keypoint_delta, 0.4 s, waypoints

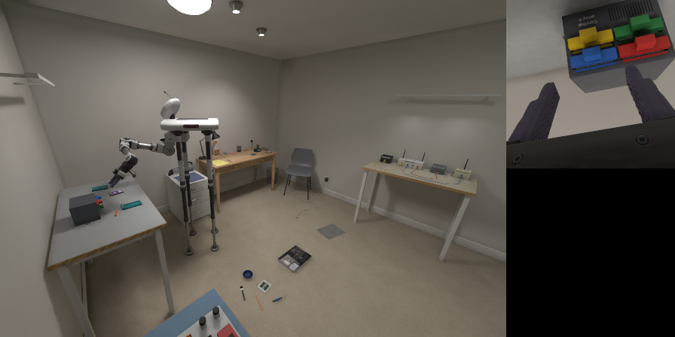R -1039 599 1298, -54 71 -46, 65 1 -76, 69. Base. Camera 784, 1 33 94, 100 -2 0

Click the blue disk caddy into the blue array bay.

done
